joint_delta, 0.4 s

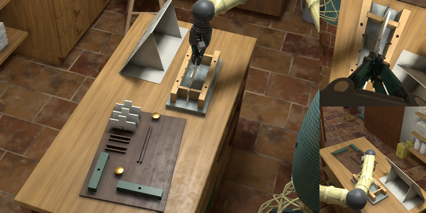R joints 128 61 56 117 105 82 -41, 639 -317 148, 1 0 -100, 100 2 1, 3. Torso joints 526. Camera 344 1178 1415, 20 -67 -72, -95 -31 2

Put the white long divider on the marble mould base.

R497499497500497500500497
